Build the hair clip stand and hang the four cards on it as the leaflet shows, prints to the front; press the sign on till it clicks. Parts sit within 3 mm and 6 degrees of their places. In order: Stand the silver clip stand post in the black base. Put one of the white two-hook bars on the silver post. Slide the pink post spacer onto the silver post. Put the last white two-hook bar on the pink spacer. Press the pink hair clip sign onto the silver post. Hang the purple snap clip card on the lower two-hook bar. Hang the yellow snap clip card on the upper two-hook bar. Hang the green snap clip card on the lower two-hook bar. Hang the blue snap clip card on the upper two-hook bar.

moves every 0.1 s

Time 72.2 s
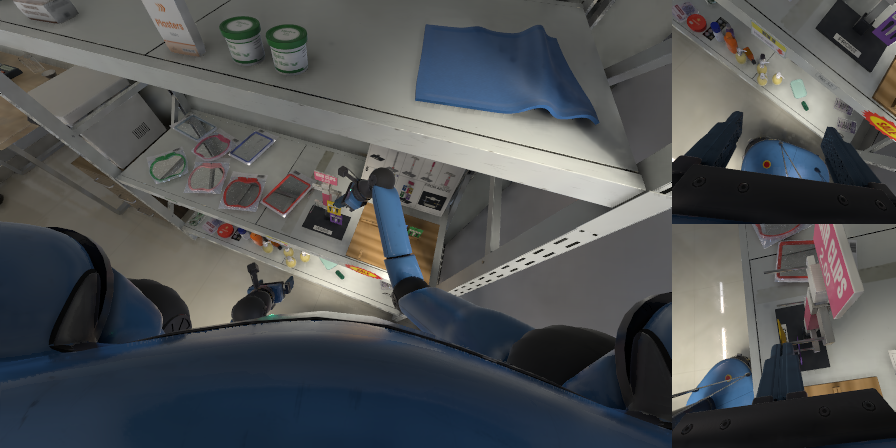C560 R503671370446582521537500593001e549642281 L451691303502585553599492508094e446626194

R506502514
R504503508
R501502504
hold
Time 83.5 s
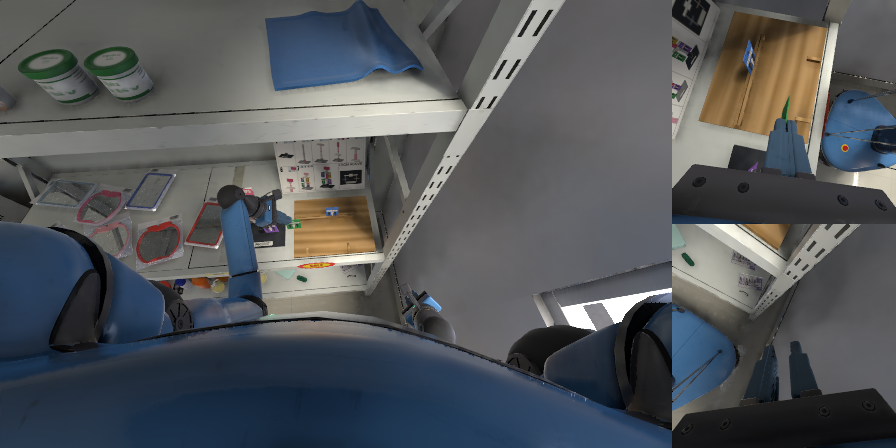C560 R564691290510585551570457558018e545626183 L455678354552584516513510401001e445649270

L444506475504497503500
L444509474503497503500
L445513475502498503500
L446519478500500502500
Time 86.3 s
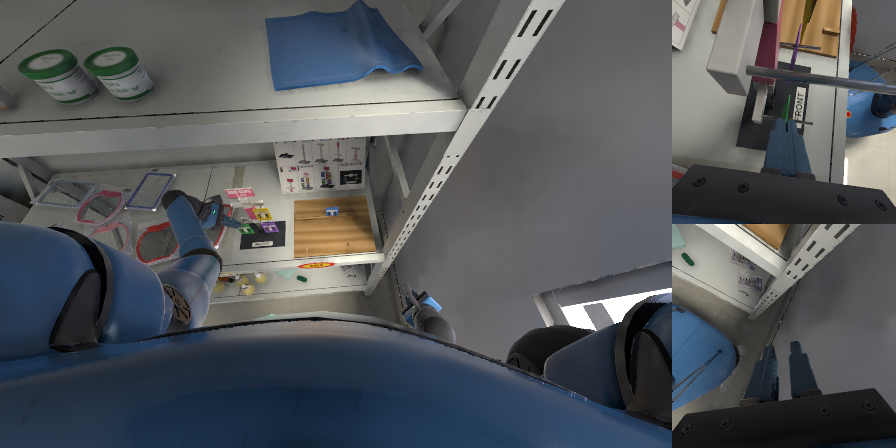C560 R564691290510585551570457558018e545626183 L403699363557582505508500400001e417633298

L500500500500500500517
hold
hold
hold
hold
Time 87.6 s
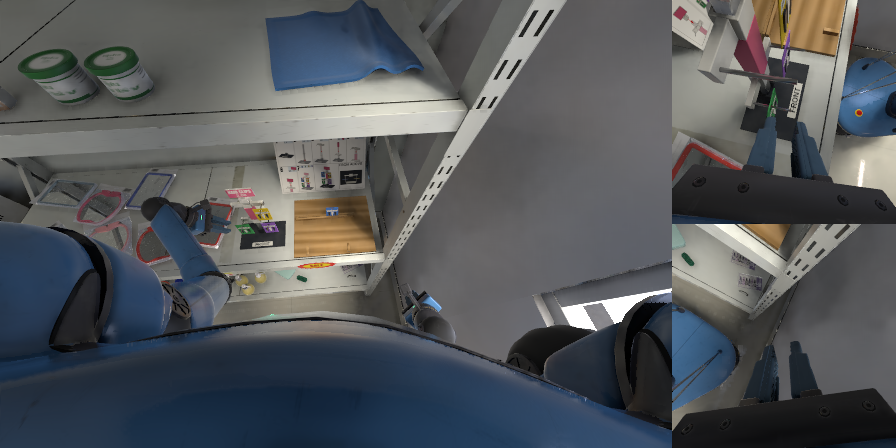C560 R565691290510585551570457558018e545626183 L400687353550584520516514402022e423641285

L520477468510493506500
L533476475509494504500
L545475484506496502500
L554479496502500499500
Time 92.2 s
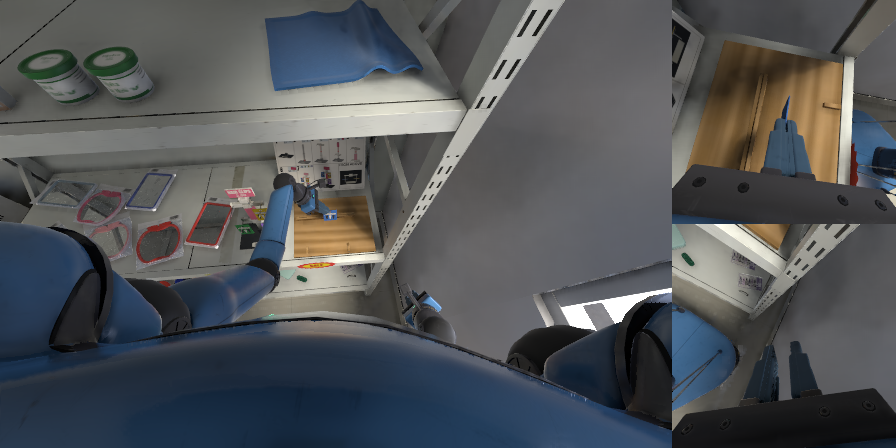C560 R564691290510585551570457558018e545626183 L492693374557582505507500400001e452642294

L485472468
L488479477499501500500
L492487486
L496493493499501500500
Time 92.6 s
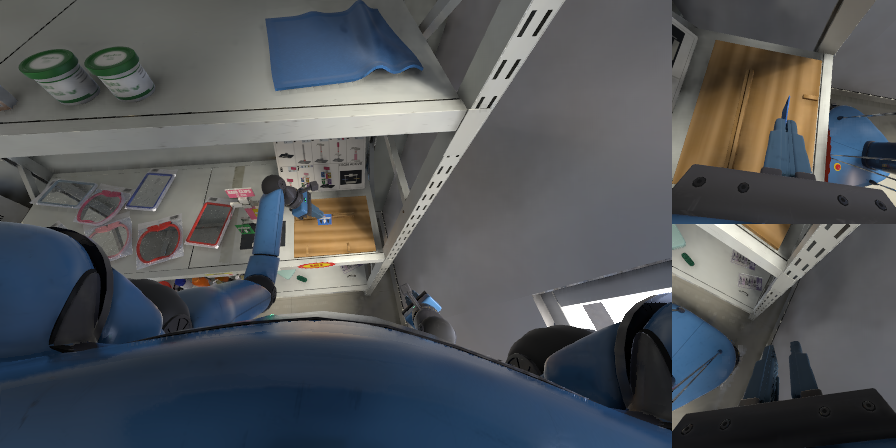C560 R564691290510585551570457558018e545626183 L487684365557582504507500400001e450646284

L499498498
hold
hold
hold
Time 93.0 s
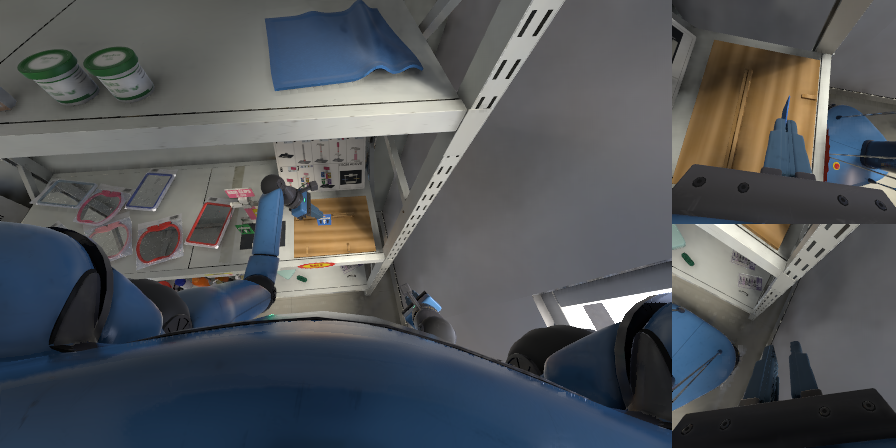C560 R564691290510585551570457558018e545626183 L487684365557582503506499400001e450646284

B496503500
B489508502
B482514504
B475519505
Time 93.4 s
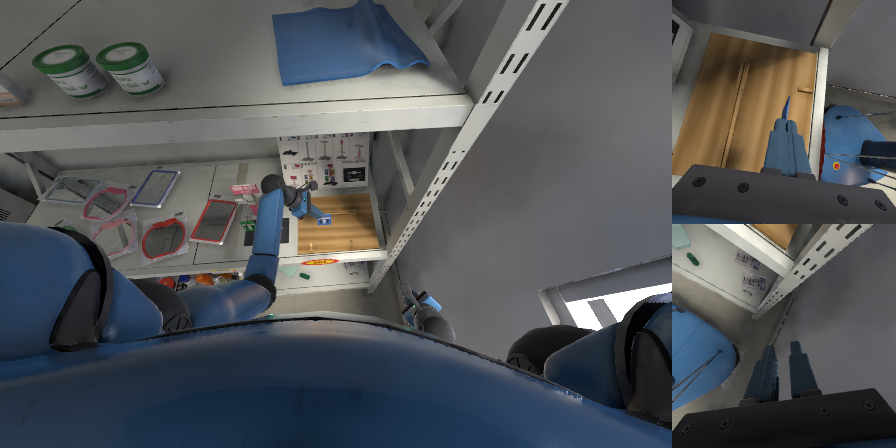C560 R564691290509585551570458558018e545626183 L486685364557582503506499400001e450646284

B469523507
B465526508
B463528508
B462529509
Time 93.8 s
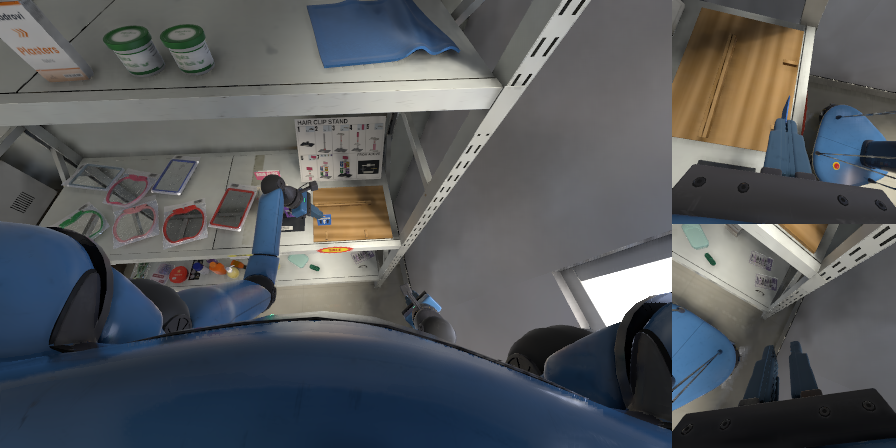C560 R565691290510585551570457558018e547626185 L487684365557582503506499400001e452646286

B462529509
B463528508
B466526507
B470522507
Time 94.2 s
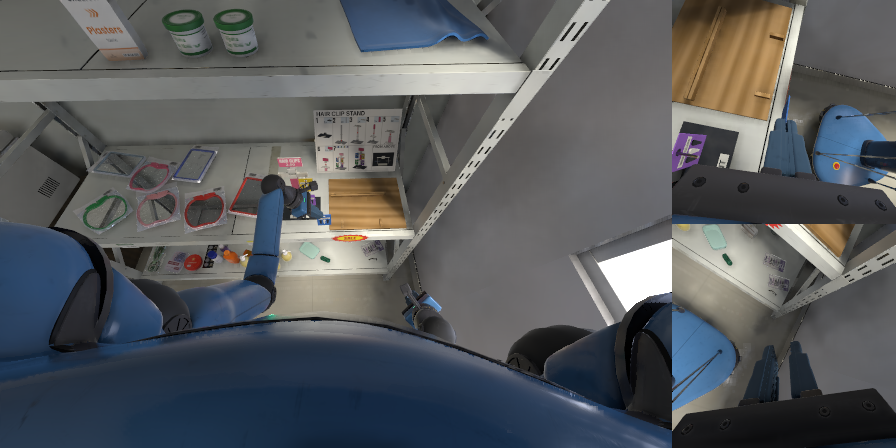C560 R565690291510585551570457558018e547626185 L487684365557582503506500400001e452646286

B476518506
B483513504
B491507502
hold
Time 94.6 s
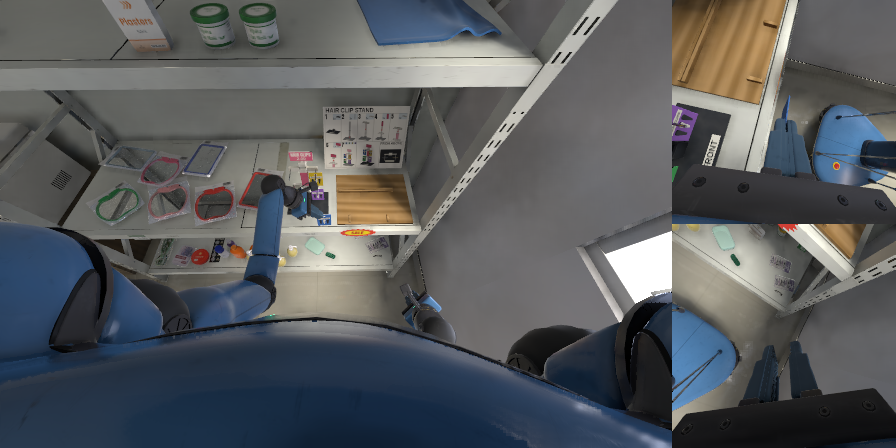C560 R565690291510585552570457558018e546626184 L487684365558582503506500400001e451646285

hold
hold
hold
hold
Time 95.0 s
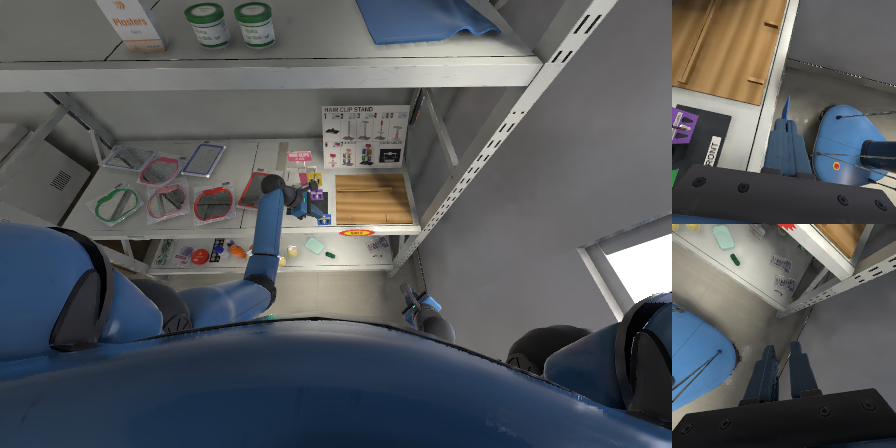C560 R564691290510585551570458558018e544626182 L487684365557582503506499400001e449646283

L491497505
L483495514500501500500
L474491523
L466488530500501501500
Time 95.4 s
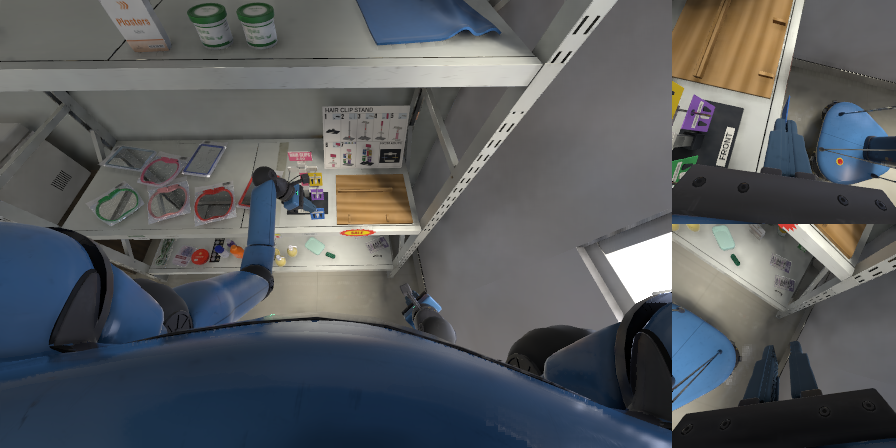C560 R564691290510585551570457558018e545626183 L478681373557582503505499400001e448643290

L459485530500502501500
L456483528500502500500
L456482525501502500500
L459482523501502500500
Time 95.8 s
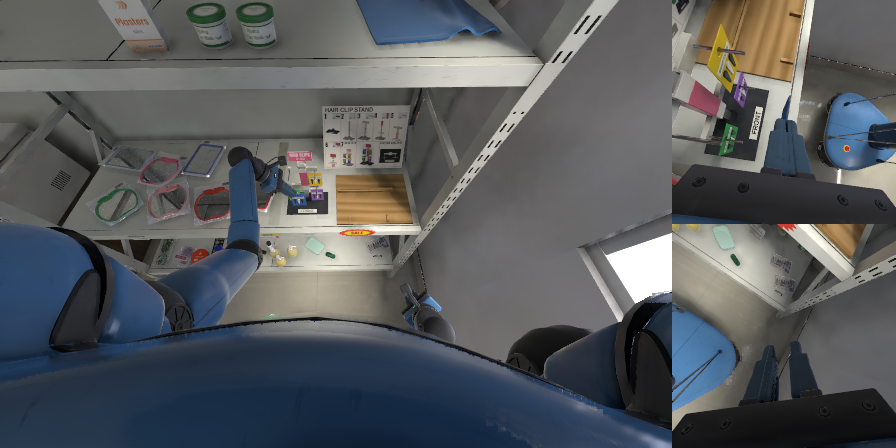C560 R564691290510585551570457558018e545626183 L459674385557582501502500400001e441636304

L469486523
L480490523
L491495522
L496497518
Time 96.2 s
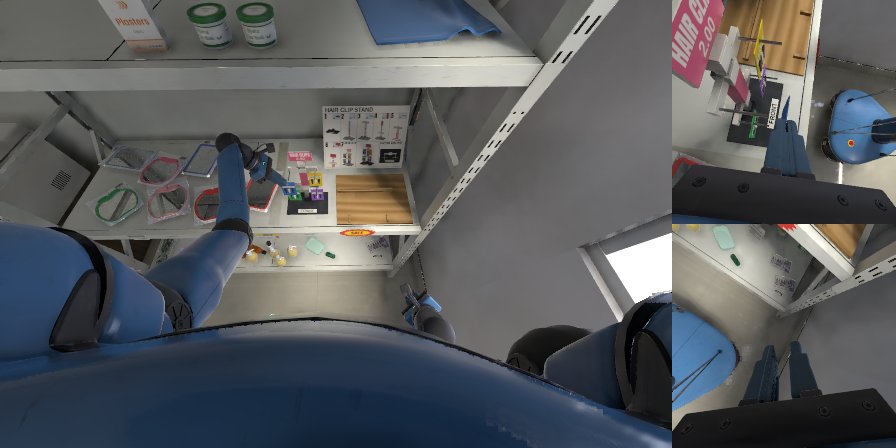C560 R564691290510585551570457558018e545626183 L452671395558582501501500400001e435627315

L499498510
L499499503
hold
hold
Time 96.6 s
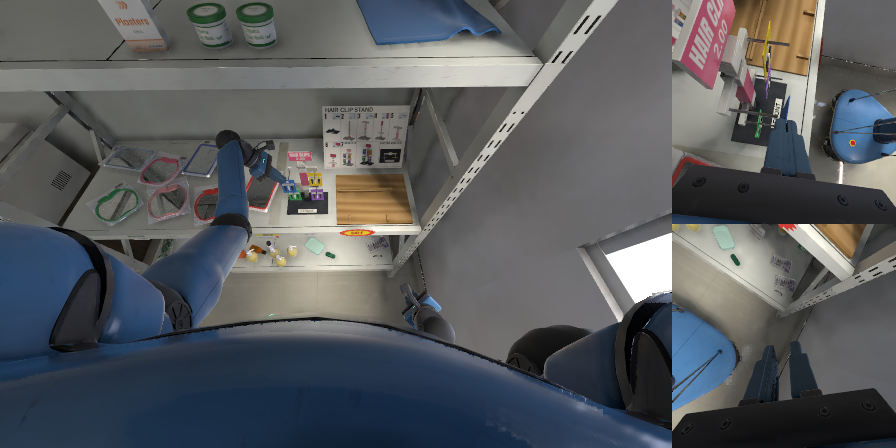C560 R564691290510585551570457558018e545626183 L451670396557582501501500400001e435624318

L502501503
L503502508
L502501510
L501501511
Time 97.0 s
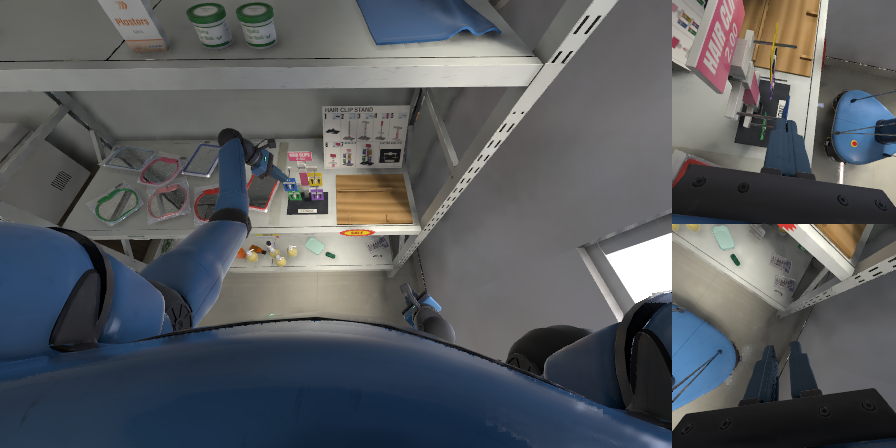C560 R564691290510585551570457558018e545626183 L452671399557582501501500400001e435622320

L500501515
L499501518
L499502515
L500503509
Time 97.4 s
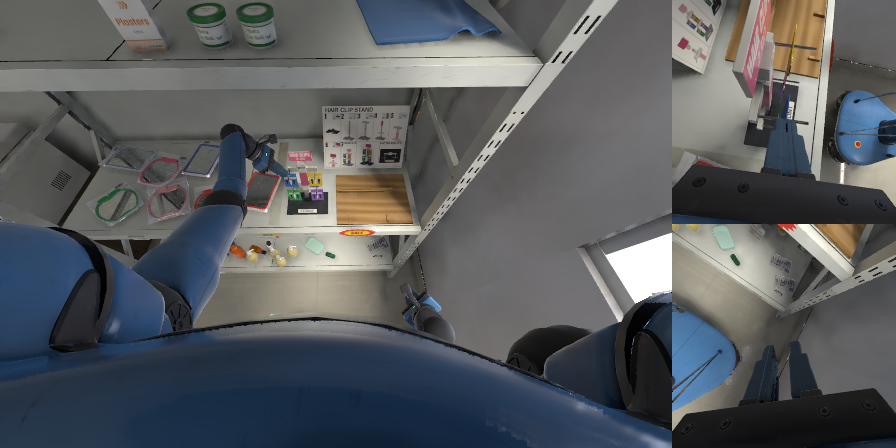C560 R564691290510585551570457558018e545626183 L452672406557582501501500400001e434613328

L500502504
hold
hold
L500499500
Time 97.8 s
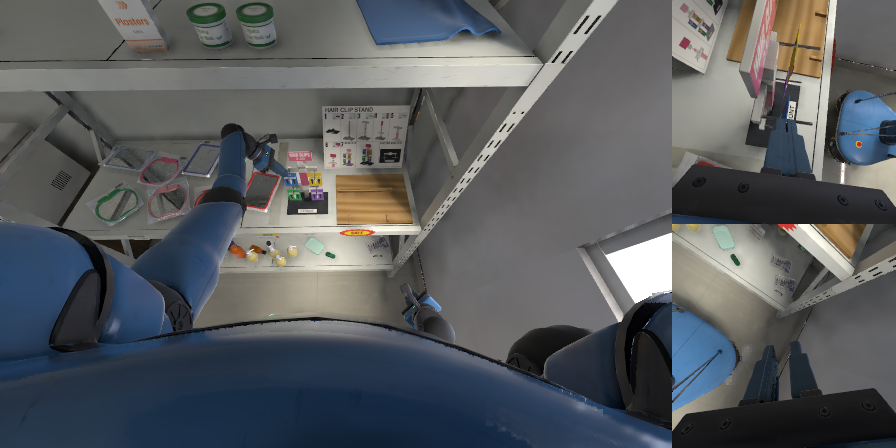C560 R564691290510585551570457558018e545626183 L452672407557582501501500400001e434611329

hold
L500500500500500500517
L500500500
hold
hold
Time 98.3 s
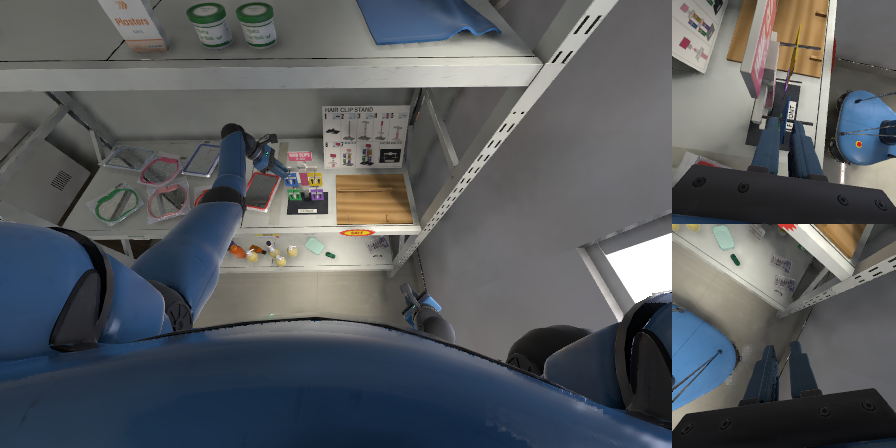C560 R564691290510585551570457558018e545626183 L452672407557582501501500400018e434611329

hold
hold
L497495500
L491488499
L483483494500500500532
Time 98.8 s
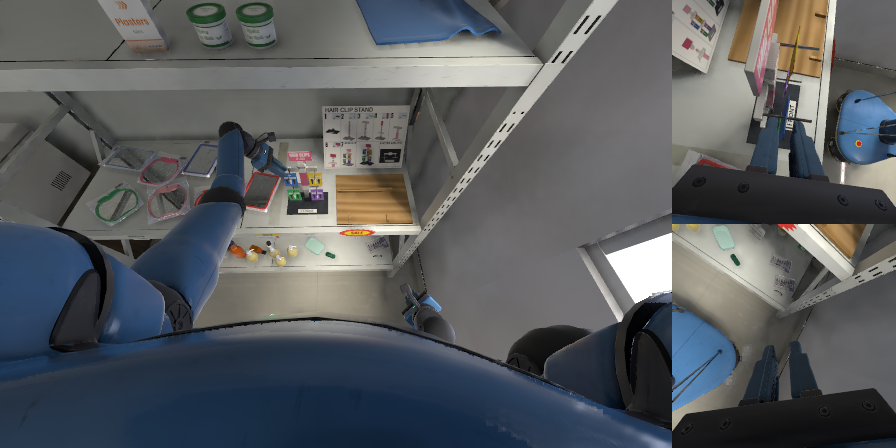C560 R564691290510585551570457558018e545626183 L450670407557582501501500400018e433612328

L475482486
L471487476500500499500
L471494466501500499500
L477499465
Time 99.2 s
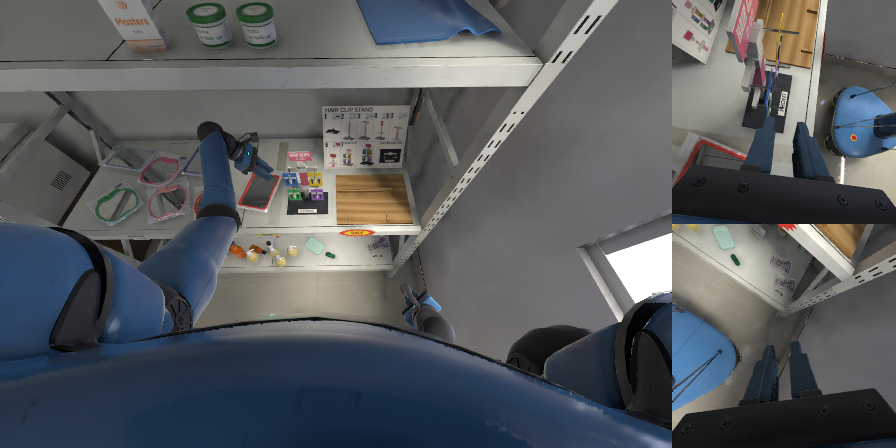C560 R564691290510585551570457558018e545626183 L438664397558582502502501400032e428621320

L486500474500500500500
L493499485
L498500494
hold
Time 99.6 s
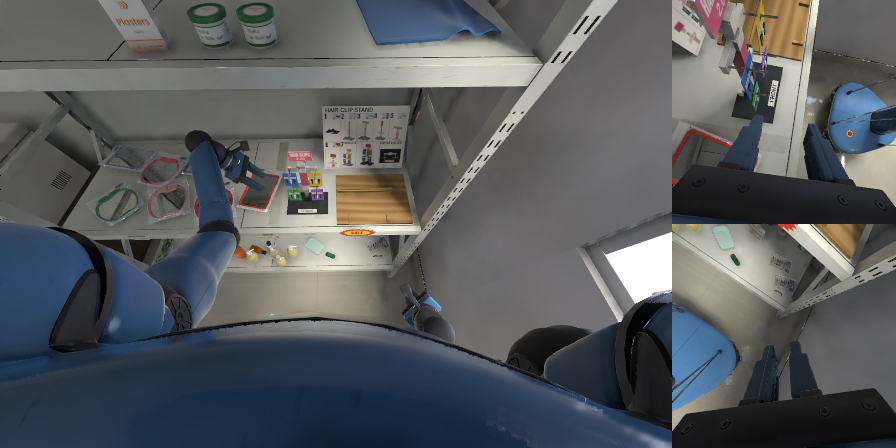C560 R564691290510585551570457558018e545626183 L434664389558582502502502400050e427626314

hold
hold
hold
hold
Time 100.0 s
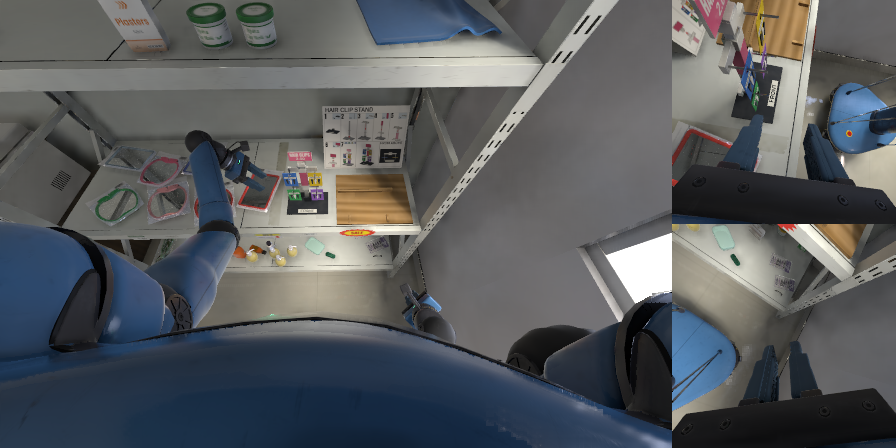C560 R564691290510585551570457558018e545626183 L434664389558582502502501400050e428626314

hold
hold
hold
hold
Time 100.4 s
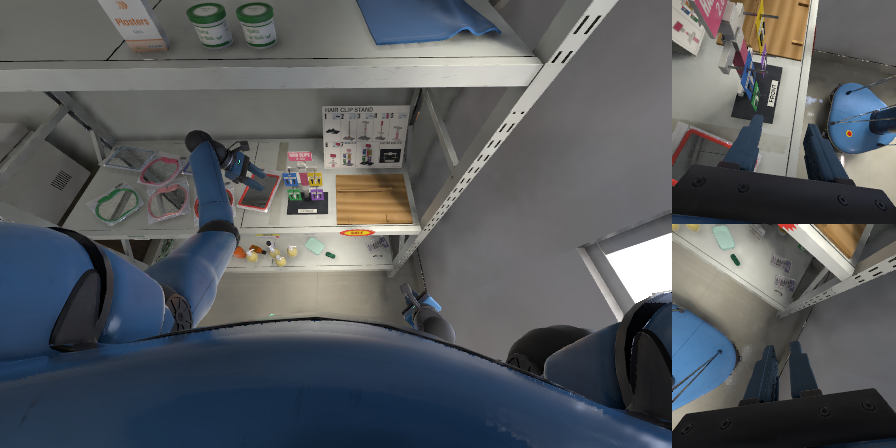C560 R564691290510585551570457558018e545626183 L434664389558582502502501400050e427626314

hold
hold
hold
hold
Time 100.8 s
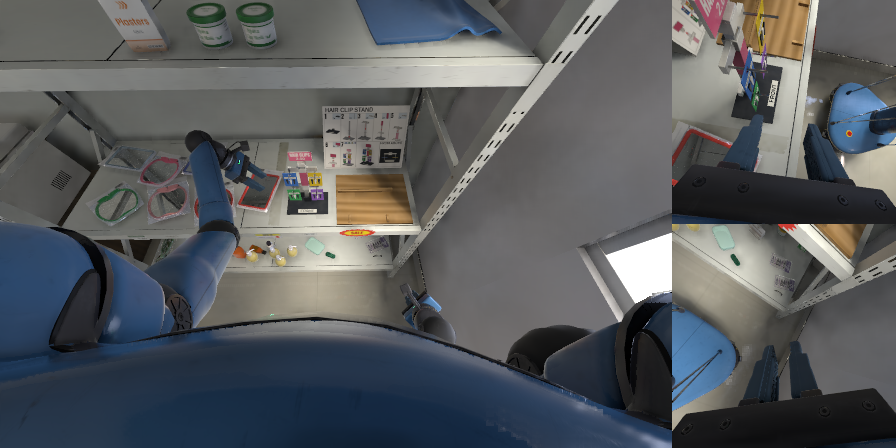C560 R564691290510585551570457558018e545626183 L434664389558582502502501400050e427626314

done
